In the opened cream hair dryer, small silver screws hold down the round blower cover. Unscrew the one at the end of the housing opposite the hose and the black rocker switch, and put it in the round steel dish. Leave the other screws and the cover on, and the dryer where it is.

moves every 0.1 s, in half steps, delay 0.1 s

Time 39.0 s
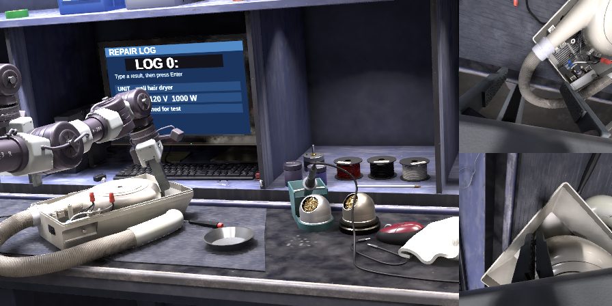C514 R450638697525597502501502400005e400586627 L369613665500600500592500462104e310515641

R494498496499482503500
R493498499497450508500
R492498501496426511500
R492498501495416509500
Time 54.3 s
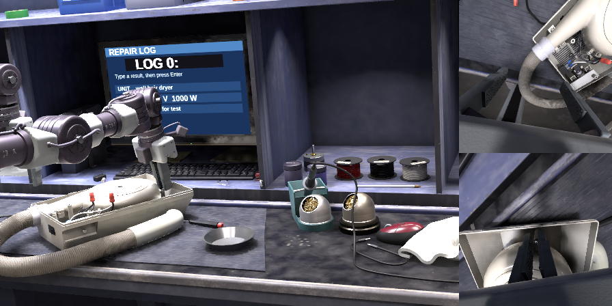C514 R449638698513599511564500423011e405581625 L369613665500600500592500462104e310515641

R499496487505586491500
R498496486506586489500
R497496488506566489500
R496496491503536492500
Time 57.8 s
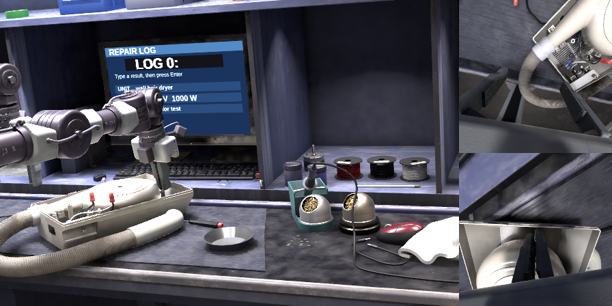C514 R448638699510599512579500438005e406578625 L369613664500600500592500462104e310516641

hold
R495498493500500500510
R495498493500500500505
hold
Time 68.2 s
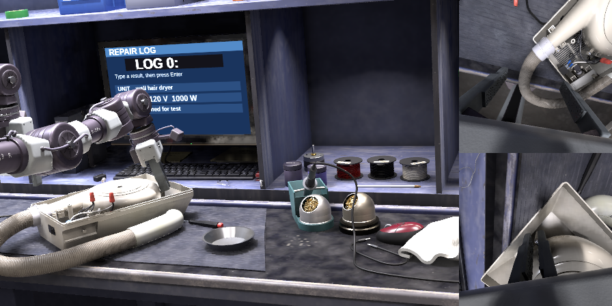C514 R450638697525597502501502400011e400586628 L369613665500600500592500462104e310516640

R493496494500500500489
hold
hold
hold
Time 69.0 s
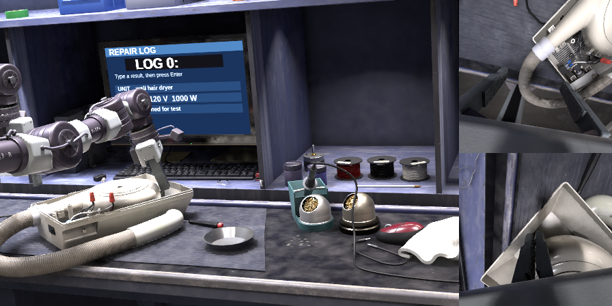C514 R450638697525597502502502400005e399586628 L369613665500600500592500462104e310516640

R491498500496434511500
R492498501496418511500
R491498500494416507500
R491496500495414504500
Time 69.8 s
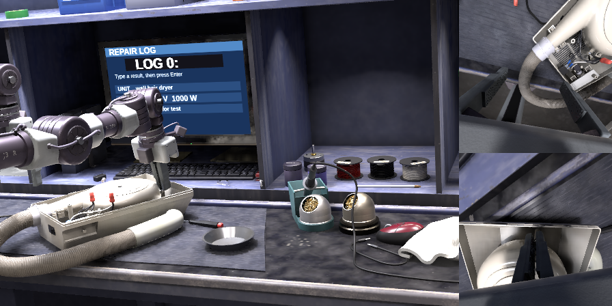C514 R448638699510599513578500438005e406581625 L369613664500600500592500462104e310516641

hold
hold
hold
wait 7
R495498493500500500510
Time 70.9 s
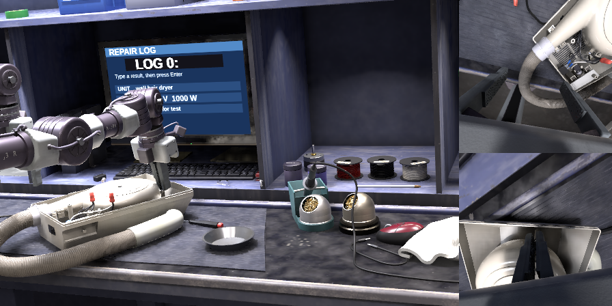C514 R448638699510599513579500439005e406582625 L369613665500600500592500462104e310516640

R495498493500500500505
hold
hold
R494496492501510497500
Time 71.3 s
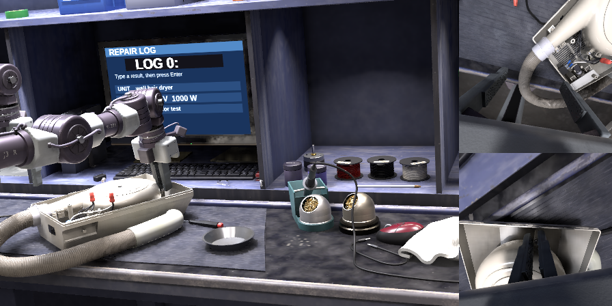C514 R448638699510599513579500439011e406581625 L369613665500600500592500462104e310516641

R495496489501540497500
R497496488501570497500
R498496490505584496500
R499496487506586493500
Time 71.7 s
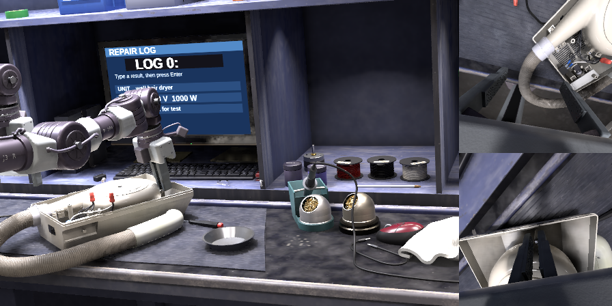C514 R449638698514598510556500417011e404584625 L369613664500600500592500462104e310516641

R498498486506586489500
R499494487506576489500
R496496491503544492500
R497496493500516496500
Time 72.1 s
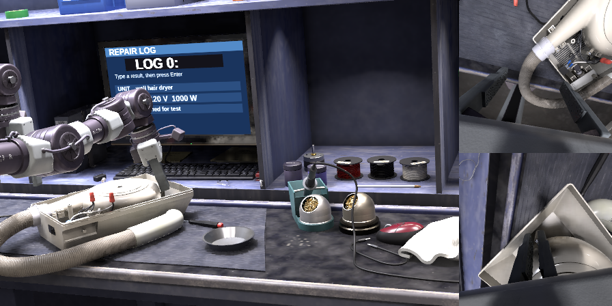C514 R449637697524597503504502400011e400587627 L369613665500600500592500462104e310516641

hold
hold
R495496493500498500489
hold
hold
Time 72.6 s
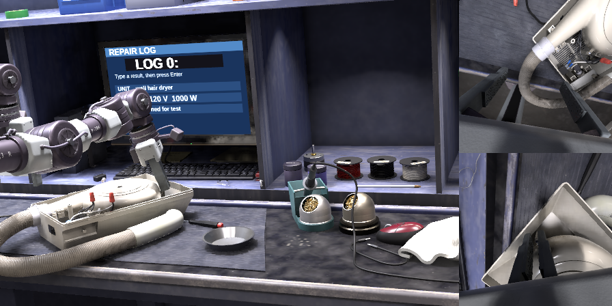C514 R450637697525597502501502400011e399585628 L369613664500600500592500462104e310516640

R493496494502500499500
hold
hold
hold
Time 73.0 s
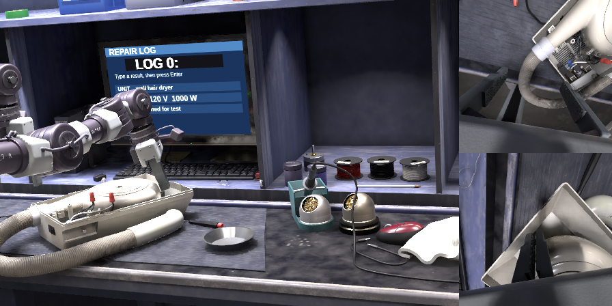C514 R450637697525597503501502400005e400587628 L369613665500600500592500462104e310516640

R492496497497476503500
R491498500495444509500
R489498500494422511500
R489498500495414509500
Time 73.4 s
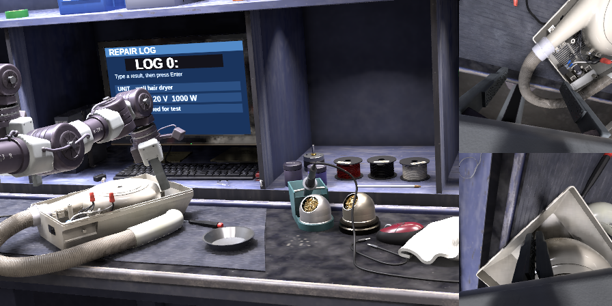C514 R450637697524597504512501401005e401586627 L369613665500600500592500462104e310516641

R489498500496414506500
R488498498497416503500
R489498496497438503500
R491498495498470501500
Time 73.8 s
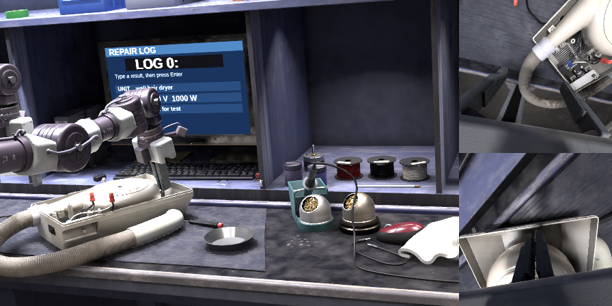C514 R449638699512599512570500428005e405585625 L369613665500600500592500462104e310516641

hold
hold
R494496492500500500510
R494496492500500500505
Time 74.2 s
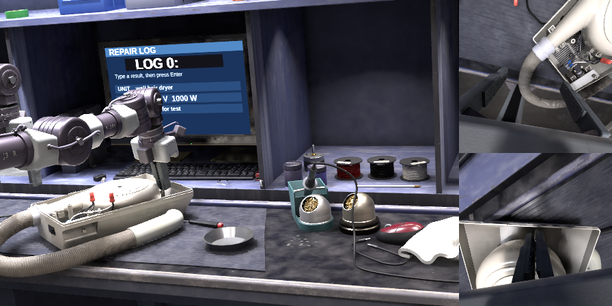C514 R448638699510599513579500438005e405582625 L369613665500600500592500462104e310516641

hold
R493498494
R493498494502510499500
R496496491502540499500
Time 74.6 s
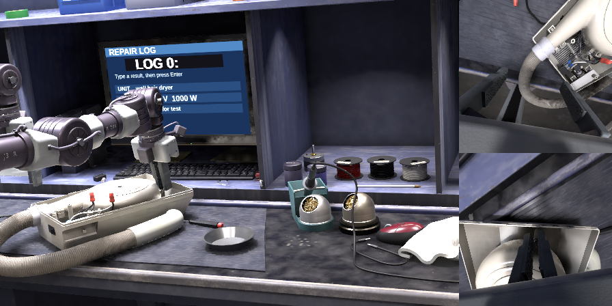C514 R448638699510599513579500438011e406582625 L369613665500600500592500462104e310516641

R499498487503568497500
R500496489504582494500
R497498488506586493500
R497494488507586491500
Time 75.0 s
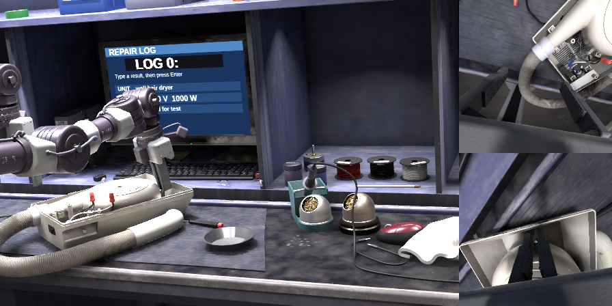C514 R449638698516598509549500413011e403587626 L369613665500600500592500462104e310516641

R496496486506576489500
R498496490502544490500
R497496493500516496500
hold
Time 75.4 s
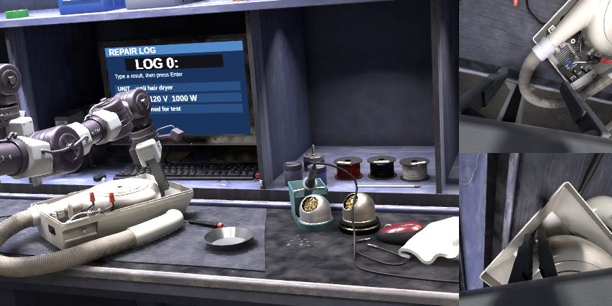C514 R449637697525597503502502400011e400587628 L369613665500600500592500462104e310516640

R495496493
hold
hold
R495498493500500500489
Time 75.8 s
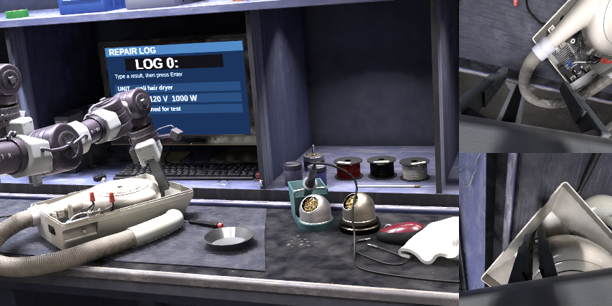C514 R449637697525597503502502400011e399587628 L369613664500600500592500462104e310516640

hold
hold
R495496493
hold
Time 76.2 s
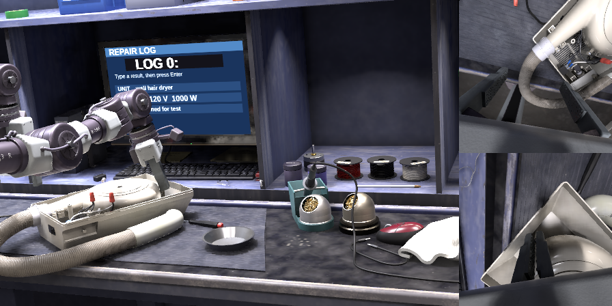C514 R449637697525597502502502400006e399586628 L369613665500600500592500462104e310516640

hold
hold
R494496496499476503500
R493496499497444508500
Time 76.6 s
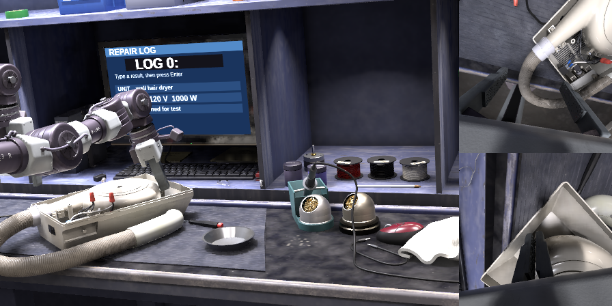C514 R449637697525597502502502400005e399586628 L369613665500600500592500462104e310516640

R492498501494422511500
R491498500493414509500
R491496500496414506500
R491496500497414503500
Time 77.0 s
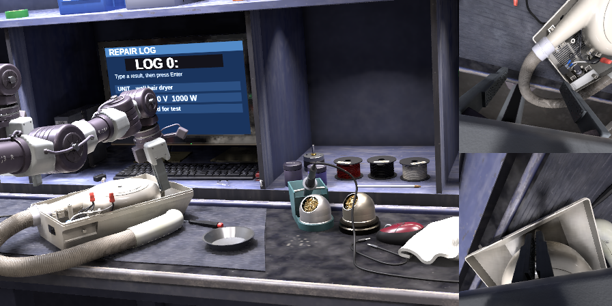C514 R449638698516598509545500411005e403586626 L369613664500600500592500462104e310516640

R490496498498438501500
R493496494500470500500
hold
R495496493500498500500
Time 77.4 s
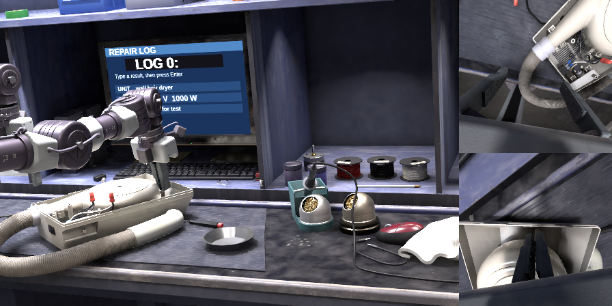C514 R448638699510599513578500438005e405584625 L369613664500600500592500462104e310516641

hold
hold
R495496493500500500510
R495496493500500500505
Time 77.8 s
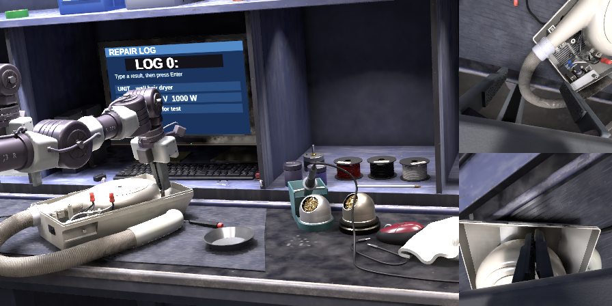C514 R448638699510599513579500438005e405583625 L369613665500600500592500462104e310516640

hold
hold
R492498492500510500500
R494498492501540497500
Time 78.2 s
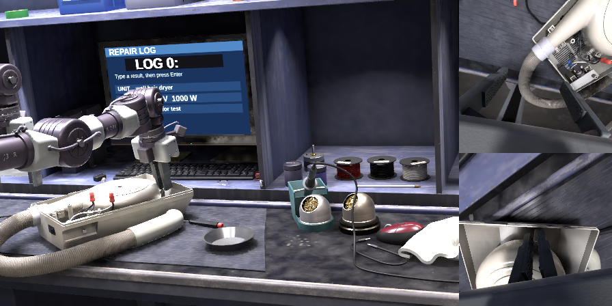C514 R449638699510599513579500438011e406582625 L369613664500600500592500462104e310516640

R498498490503568497500
R500498489505582496500
R499496487506584493500
R497496488506586489500
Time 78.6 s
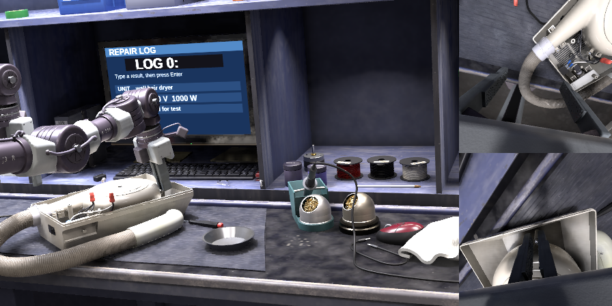C514 R449638698516598509549501413011e403586626 L369613665500600500592500462104e310516641

R497496488506576489500
R498496490503546492500
hold
hold
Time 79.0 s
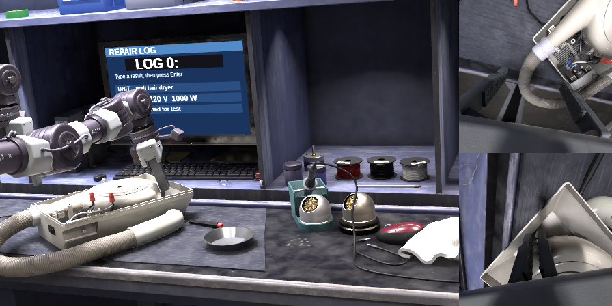C514 R449637697525597503502503400011e399586628 L369613665500600500592500462104e310516641

hold
R495496493499498498489
hold
R493496494500500500500
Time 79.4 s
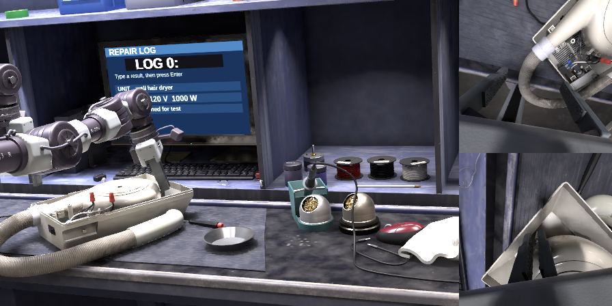C514 R450637697525597502501502400010e399586628 L369613664500600500592500462104e310516640

hold
R493496494
hold
R494496496500490500500
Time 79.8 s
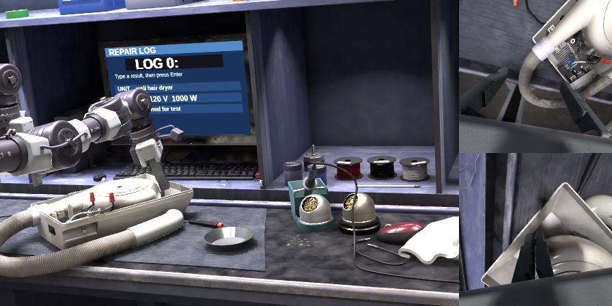C514 R450637697525597502501502400005e399585628 L369613664500600500592500462104e310516640

R493496499498460505500
R491498500496432511500
R489498500494418511500
R489498500494414507500
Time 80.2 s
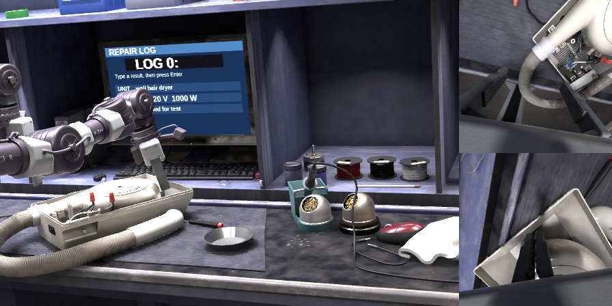C514 R449638697521598506525501403005e401587627 L369613665500600500592500462104e310516641

R489498500495412504500e524456494
R488496498497424503500
R491496495499454503500
R493496494
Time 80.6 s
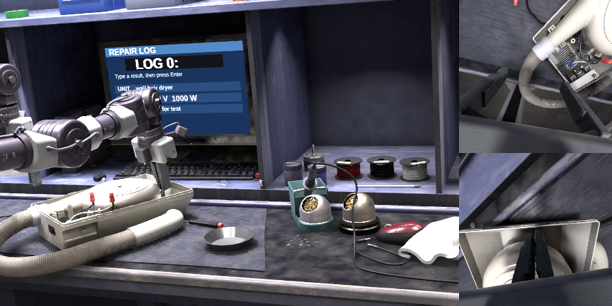C514 R448638699511599512574500433005e405582625 L369613664500600500592500462104e310516641

hold
hold
R495496493500500500510
R495496493500500500505
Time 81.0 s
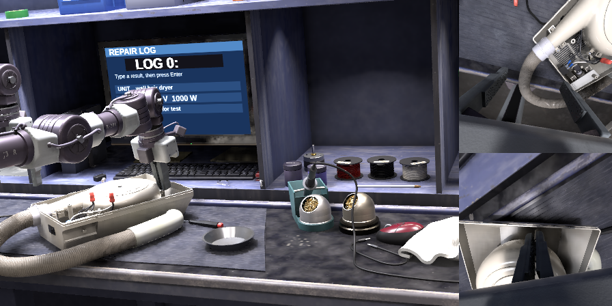C514 R448638699510599513579500438005e406581625 L369613665500600500592500462104e310516641

hold
hold
R492498491500502500500
R493498490501524497500
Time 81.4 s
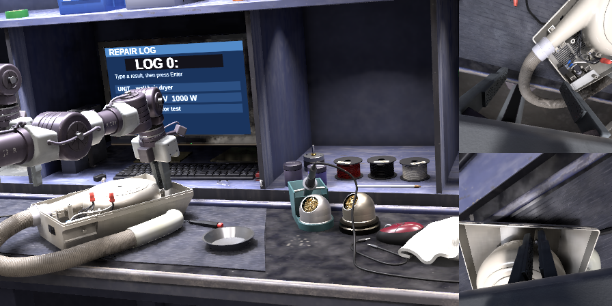C514 R449638699510599513579500438011e406579625 L369613665500600500592500462104e310516640

R497498488503556497500
R497498488503578497500
R497496488505584496500
R499496487505584491500
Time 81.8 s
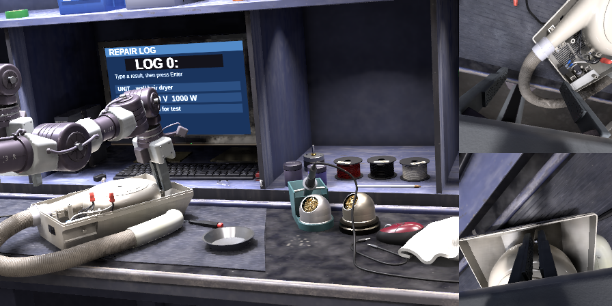C514 R449638698515598510555500417011e404585625 L369613664500600500592500462104e310516640

R498496486505584487500
R498494490506562489500
R497496493504530494500
R497498493
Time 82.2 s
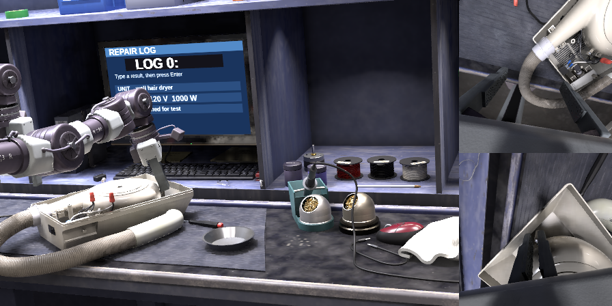C514 R449637697524597503504502400011e400587627 L369613665500600500592500462104e310516640

hold
hold
R495496493499498498489
hold
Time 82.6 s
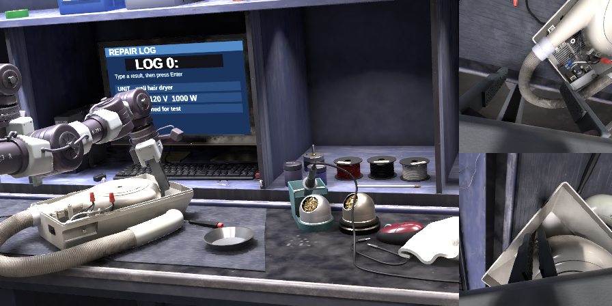C514 R450637697525597503501503400011e400587628 L369613664500600500592500462104e310516640

hold
hold
hold
hold
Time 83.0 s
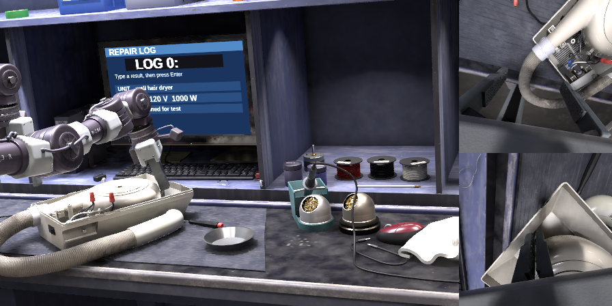C514 R450637697526597503502502400006e400587627 L369613665500600500592500462104e310516640

R494498496499490503500
R493498499497460508500
R491498500496432511500
R491498500495418509500
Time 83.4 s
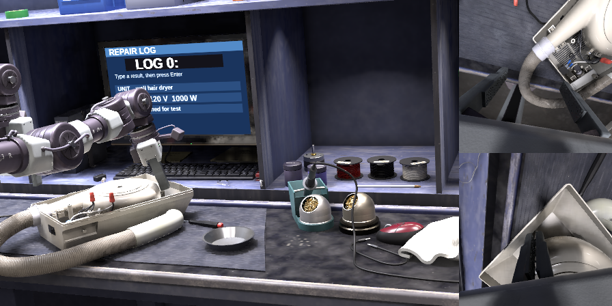C514 R449637697523597504512501401005e401586627 L369613664500600500592500462104e310516640

R491498500494414507500
R489498500495414504500
R490498498497422503500
R492498497498452501500
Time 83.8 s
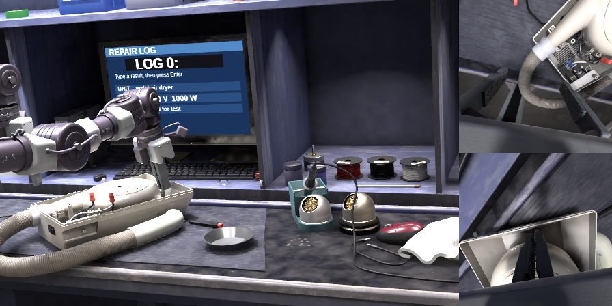C514 R449638698513599511564500423005e404584625 L369613664500600500592500462104e310516641

R493498494
hold
hold
R495498493500500500510
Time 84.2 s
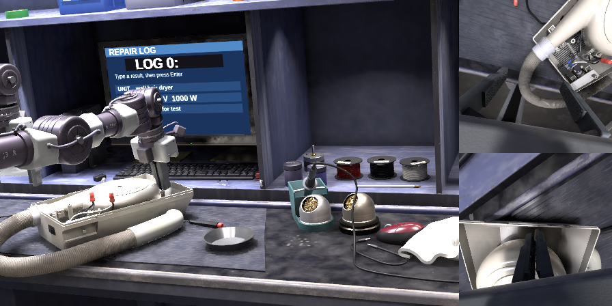C514 R448638699510599512579500438005e406581625 L369613665500600500592500462104e310516640

R495498493500500500505
hold
hold
hold
